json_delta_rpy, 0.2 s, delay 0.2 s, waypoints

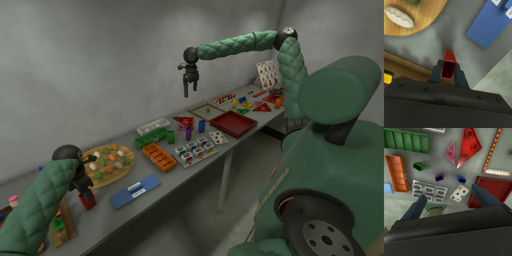R 686 -444 1113, 0 0 -100, 0 -100 0, 110. L 820 250 875, 0 0 -100, -99 12 0, 27. Base. Camera 227 491 1515, 36 -76 -54, -90 -44 2

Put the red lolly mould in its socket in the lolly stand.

{"right": {"position": {"x": -0.4, "y": -0.1, "z": 0.3}, "rotation": {"roll": -0.1, "pitch": -0.1, "yaw": 0.0}}, "left": {"position": {"x": -17.0, "y": -30.4, "z": 64.2}, "rotation": {"roll": -0.1, "pitch": -0.1, "yaw": 0.0}, "grip": 0.19}, "base": {"forward": -0.2, "left": 0.0, "turn_left": 0.0}}
